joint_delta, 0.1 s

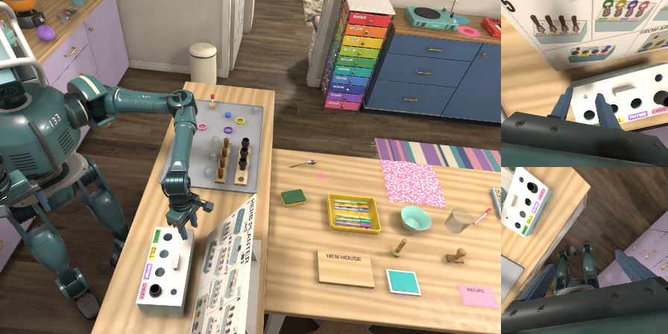R joints 140 39 -109 102 -50 97 -121, 383 -165 378, 0 0 -100, 0 -100 0, 110. L joints 100 35 -105 85 -88 77 62, 554 187 138, 14 2 -99, 22 -98 1, 42. Torso joints 413. Base. Camera 1055 -180 1084, -42 55 -72, 74 66 7

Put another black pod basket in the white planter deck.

L503576494537499511509500 B500500500
